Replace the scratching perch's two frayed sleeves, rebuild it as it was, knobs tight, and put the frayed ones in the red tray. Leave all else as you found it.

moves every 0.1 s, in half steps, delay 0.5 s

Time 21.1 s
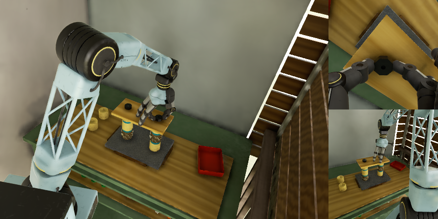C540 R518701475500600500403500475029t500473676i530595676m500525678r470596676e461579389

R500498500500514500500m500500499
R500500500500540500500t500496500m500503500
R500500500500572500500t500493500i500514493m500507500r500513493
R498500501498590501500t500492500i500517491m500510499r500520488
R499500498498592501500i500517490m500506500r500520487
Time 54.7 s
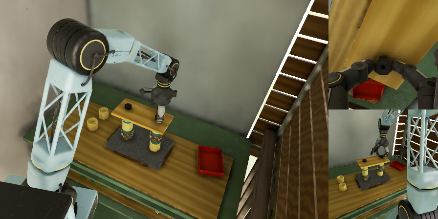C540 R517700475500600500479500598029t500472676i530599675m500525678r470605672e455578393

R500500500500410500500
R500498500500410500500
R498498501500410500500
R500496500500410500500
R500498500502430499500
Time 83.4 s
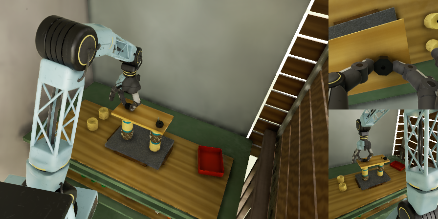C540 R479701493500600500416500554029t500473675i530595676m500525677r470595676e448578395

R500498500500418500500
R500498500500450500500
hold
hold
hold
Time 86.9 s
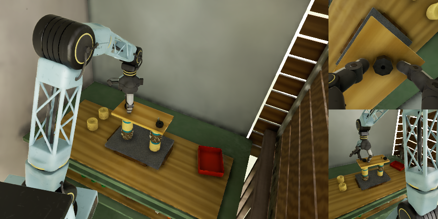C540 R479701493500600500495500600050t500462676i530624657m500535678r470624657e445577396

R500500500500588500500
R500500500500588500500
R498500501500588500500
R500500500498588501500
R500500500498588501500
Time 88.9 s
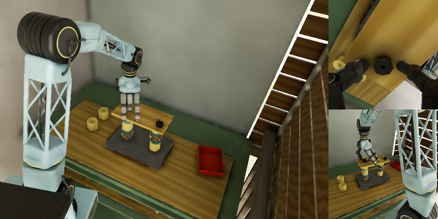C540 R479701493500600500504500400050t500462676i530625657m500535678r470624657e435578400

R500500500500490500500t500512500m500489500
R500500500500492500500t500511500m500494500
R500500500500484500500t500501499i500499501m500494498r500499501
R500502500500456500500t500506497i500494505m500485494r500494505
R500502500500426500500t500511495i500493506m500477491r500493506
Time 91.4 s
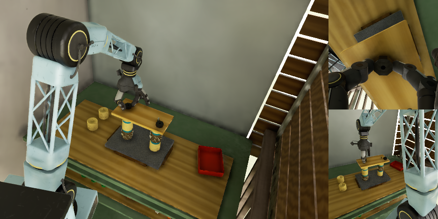C540 R479701493500600500569500572029t500473676i530595676m500525678r470597676e442577397

R500500500500410500500
R500500500500408500500
R500500500500408500500
R499498498501408502500
R499500498500408500500
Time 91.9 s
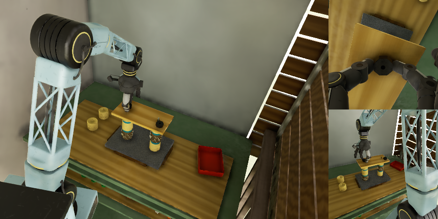C540 R479701493500600500497500600029t500472676i530595676m500525678r470597676e445577396

R500500500500408500500e517502492
R500500500500408500500
R500498500501410502500
R500498500501410502500
R499498498500410500500
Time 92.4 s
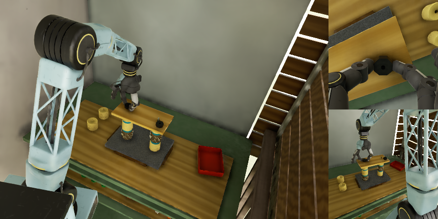C540 R479701493500600500425500567029t500473676i530595676m500525678r470597676e447577395

R500496500500410500500
R500496500500410500500
R500496500501430502500
hold
R500496500500492500500
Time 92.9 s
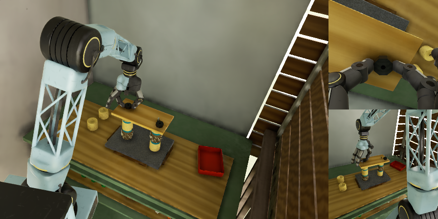C540 R478701493500600500400500492029t500472676i530595676m500525678r470597676e451578394

hold
R500500500
hold
hold
hold
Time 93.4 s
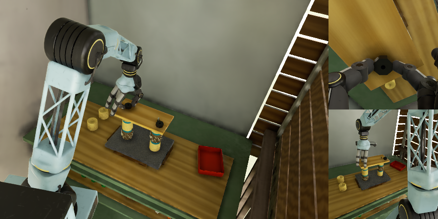C540 R478701493500600500415500448029t500472676i530595676m500525678r470597676e453578393

hold
R500498500500502500500t500508497m500487496
R500496500500506500500t500501500m500499500
R500496500500508500500t500499500m500501500
R500496500500508500500
R500498500500506500500t500499500
R500498500500512500500m500500499
R500500500500540500500t500496499m500504499
R500500500500570500500t500491499i500514492m500509499r500513492
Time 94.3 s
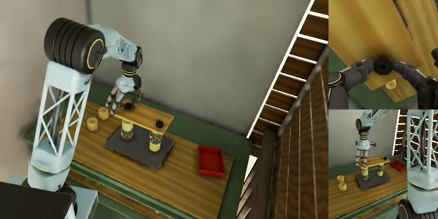C540 R479701493500600500413500451032t500471676i530595676m500527679r470597676e453578393

R499500498500586500500t500491500i500519489m500510500r500520488
R500500497499588498500t500494500i500523485m500506500r500520487
R502500499499588498500t500498500i500517488m500501500r500515489
R500500500500590500500i500511492r500506495
R500500500500590500500i500506495r500505496
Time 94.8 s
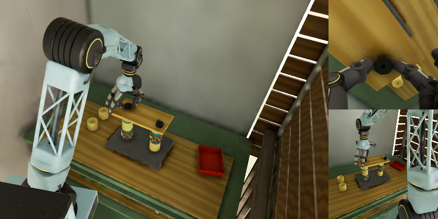C540 R478700493500600500403500477040t500467676i530597675m500531678r470599675e451578394

R500500500500588500500r500505496
R500500500500588500500r500505496
R500500500500588500500i500504496
R500500500500588500500i500505496
R500500500498588501500
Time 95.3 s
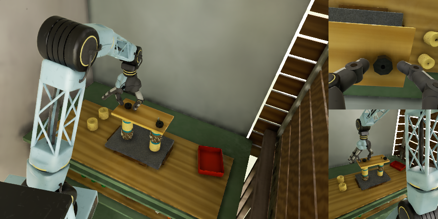C540 R479700493500600500415500553051t500462676i530624658m500536678r470620662e448578394

R500500500498590501500i500504496r500501499
R500500500499590498500i500501499
R498500501499588498500
R500500500500588500500
R502500499500588500500
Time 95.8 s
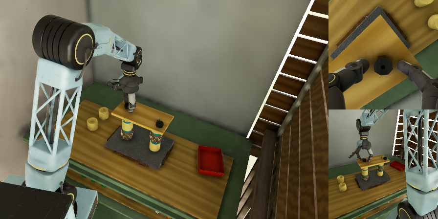C540 R478701493500600500477500597051t500462676i530623658m500536678r470624657e445577396

R499500498500588500500
R497500500500588500500
R500500500500588500500
R503500500500588500500
R500500500498590501500
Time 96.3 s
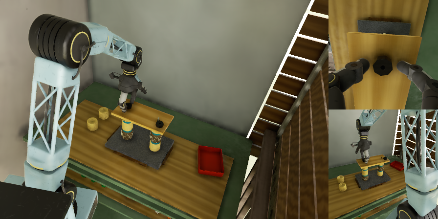C540 R479701493500600500553500585050t500462676i530625657m500536678r470625657e443577397

R498500501498590501500
R500500500499588498500
R502500499499588498500
R500500500500588500500
R500500500500588500500
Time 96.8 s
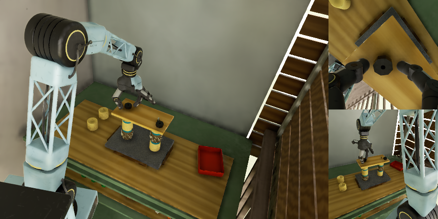C540 R479701493500600500598500522050t500462676i530625657m500536678r470625657e440577398

R500500500500588500500
R500500500497588500500
R500500500497588500500
R500502500500590500500
R498500501500590500500
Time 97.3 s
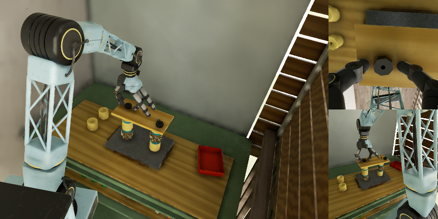C540 R479701493500600500584501446050t500462676i530625657m500536678r470625657e437578399

R500500500500588500500
R501500502499588498500e495500504
R500502500499582498500t500501500m500499500
R500500500500550500500t500505500m500495500
Rt500508500m500492500
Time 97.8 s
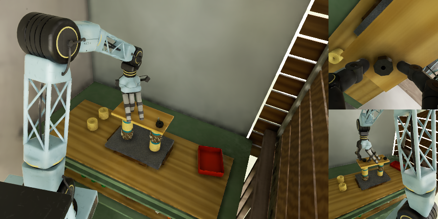C540 R478701492500600500521501402050t500462676i530625657m500536678r470625657e434578400

R500500500500496500500t500511500m500489500
R500500497500492500500t500512500m500489500
R500500500500490500500t500508500m500493500
R500500500500486500500t500501499i500499501m500495498r500498502
R500500500500458500500t500506497i500495505m500487495r500494505
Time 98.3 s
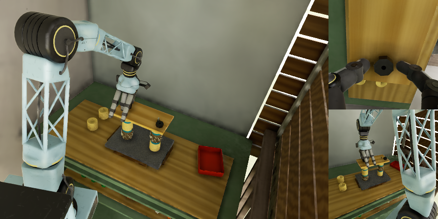C540 R478701493500600500468500405043t500466676i530625657m500532678r470625657e433578401

R500500500500428500500t500511495i500493506m500479491r500493506
R500500500500412500500i500491507m500480492r500493506
R500498500500408500500t500514496i500491507m500478493r500492506
R500498500501408502500i500494504r500492506
R500498500501408502500t500514496i500497502r500492506
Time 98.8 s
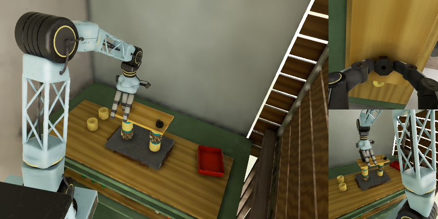C540 R478701493500600500483500401031t500472676i530624658m500526678r470623659e434578400

R500498500501408502500r500492505
R500498500502408499500
R500498500502410499500
R500498500501412502500i500502498m500478492r500495502
R500498500501412502500r500494503
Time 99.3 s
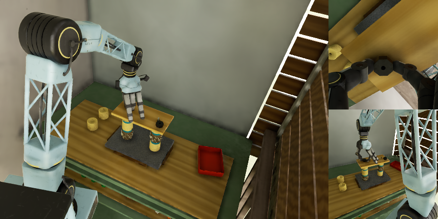C540 R479701493500600500559500419029t500473675i530607671m500525678r470612668e437578399

R500498500501412502500r500494503
R500498500500412500500r500494503
R500498500500412500500
R500498500501412502500
R500498500501412502500r500497501
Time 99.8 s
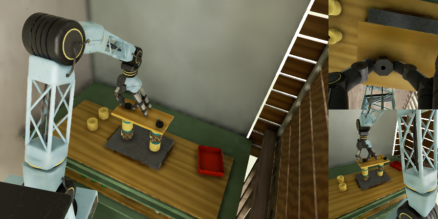C540 R479701493500600500599500486029t500473676i530603673m500525678r470602673e439577398

R500498500500412500500
R500498500500412500500
R500498500501412502500
R500498500501410502500
R500498500500410500500
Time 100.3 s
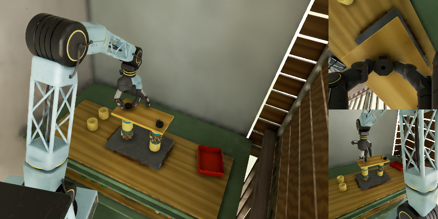C540 R479701493500600500580500559029t500473676i530602674m500525678r470596676e442577397

R500498500500412500500
R500498500500412500500
R500498500501412502500
R500498500500412500500
R500498500500410500500
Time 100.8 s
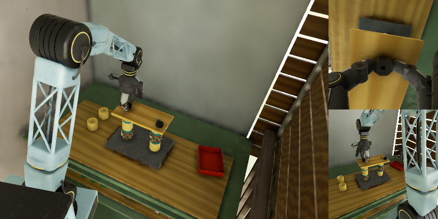C540 R479701493500600500514500599029t500473676i530602674m500525678r470594676e444577396

R500498500500408500500
R500498500501408502500
R500498500500408500500
R500498500500408500500
R500498500500410500500
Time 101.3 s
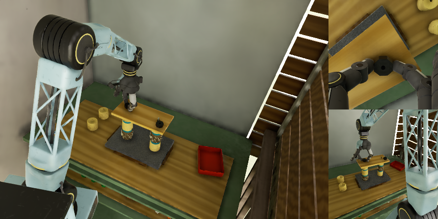C540 R479701493500600500440500580029t500473676i530602674m500525678r470594676e446577395

R500496500501410502500e518502491
R500496500501410502500
R500496500500408500500
R500496500502424499500
R500496500502458499500
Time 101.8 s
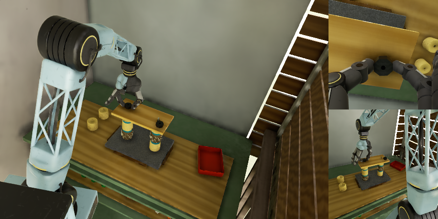C540 R479701493500600500401500512029t500473676i530602674m500525678r470594676e449578395

hold
hold
R500496500500504500500t500511496i500506497m500482494
R500496500500506500500t500504499i500502499m500493498
R500496500500508500500t500499500i500499500m500501500
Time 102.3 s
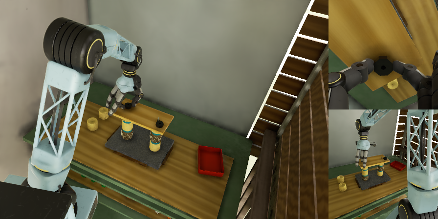C540 R479701493500600500415500448029t500473676i530602674m500525678r470594676e453578393

R500496500500508500500
R500496500500508500500t500499500i500498501
R499498498500514500500m500500499
R499500498500540500500t500497500i500505498m500502500r500506497
R500500500500568500500t500493500i500508495m500506500r500513494
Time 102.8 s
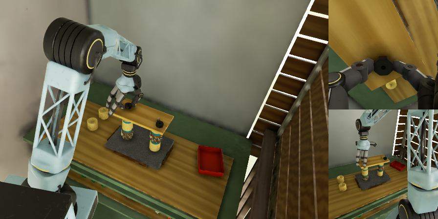C540 R479701493500600500413500450031t500472676i530604673m500527678r470594676e452578393

R500500500498586501500t500490500i500513491m500508500r500520489
R500500500498590501500i500508495r500519488
R502500499500590500500t500496500i500513490m500503500r500515490
R500500500500588500500t500499500r500511491
R499500498499588498500t500501500i500509492r500507494
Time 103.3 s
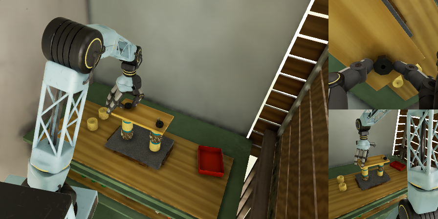C540 R478700493500600500403500476038t500468676i530607671m500530678r470599674e451578393

R500500500499588498500i500506495
R500500500500588500500i500504496r500503498
R500500500500590500500
R500500500498590501500
R500500500500588500500i500505496
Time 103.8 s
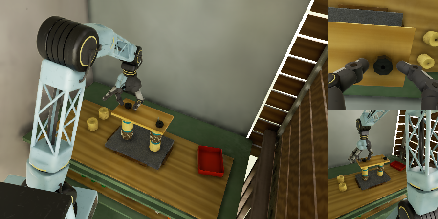C540 R479700493500600500415500552051t500461676i530620661m500536678r470622659e448578394

R500500500500588500500i500505496
R500500500500588500500
R500500500500588500500
R500500500500588500500
R499498498500588500500
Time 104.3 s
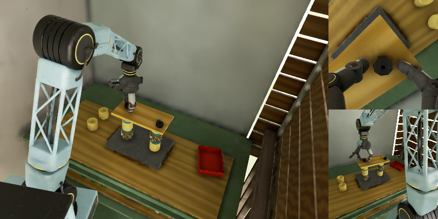C540 R478701493500600500477500597050t500462676i530620661m500536678r470625657e445577396

R500500500498588501500
R500500500497590500500
R500500500499590498500
R500500500500588500500
R500500500500588500500
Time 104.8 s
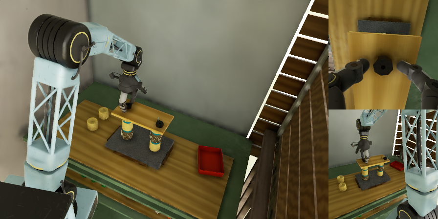C540 R479700493500600501553500585050t500462676i530625657m500536678r470625657e442577396

R500502500500588500500
R498502501500588500500
R500500500500588500500
R502498499497588500500
R500500500497588500500
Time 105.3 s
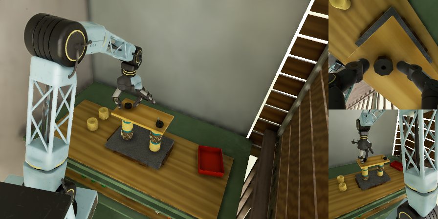C540 R479700492500600500598500522050t500462676i530625657m500536678r470625657e440577398

R500500500500590500500
R500500500500590500500
R500500500500588500500
R500500500499588498500
R500500500499588498500e495500504
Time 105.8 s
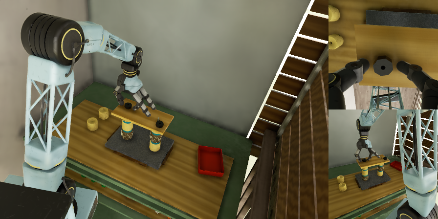C540 R479701493500600500584500446050t500462676i530625657m500536678r470625657e437578399

R500500500500588500500
R500502500500588500500
R500500500498582501500t500502500m500498500
R500500500498552501500t500506500m500494500
R503500500500516500500t500509500m500491500
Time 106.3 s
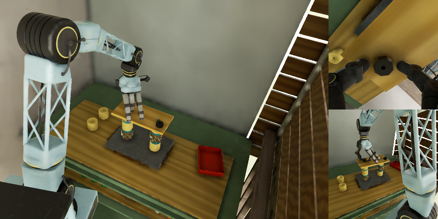C540 R478701493500600500521500402050t500462676i530625657m500536678r470625657e435578400

R500500500500496500500t500511500m500489500
R497500500500492500500t500512500m500489500
R500500500500492500500t500501499m500498499
R500500500500486500500t500504498i500498502m500491496r500497502
R500500500500458500500t500509496i500494505m500482493r500494506
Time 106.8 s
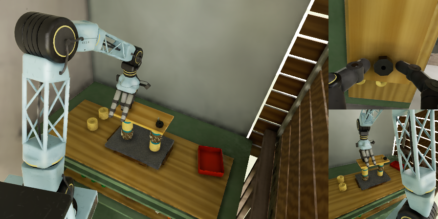C540 R479701493500600500468500405041t500466676i530625657m500531678r470625657e433578401

R500500500500428500500t500513495i500492507m500478492r500493506
R500498500502410499500i500492506m500480493r500492506
R500498500502408499500t500514495i500492506m500478492r500492506
R500498500501408502500i500492506r500492506
R500498500501408502500t500514496i500492505r500492505
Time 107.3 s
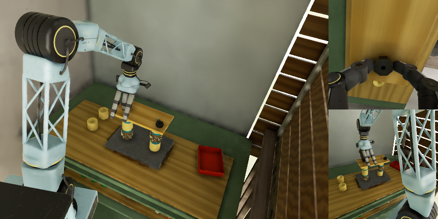C540 R478701493500600500483500402030t500472676i530623659m500526678r470622659e434578401

R500498500501408502500i500492505r500492505
R500498500502408499500i500494504r500492505
R500498500502410499500i500493504r500492505
R500498500501412502500r500492504
R500498500501412502500i500497501r500495502
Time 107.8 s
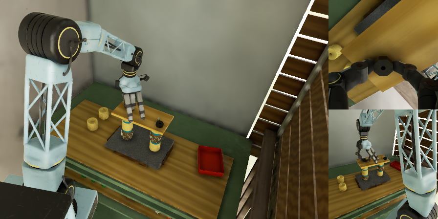C540 R479701493500600500559500419029t500473675i530610668m500525678r470610668e437578399

R500498500500412500500i500497501r500497501
R500498500502412499500i500497501r500496501
R500498500500412500500i500496502
R500498500501412502500i500496502
R500498500501412502500
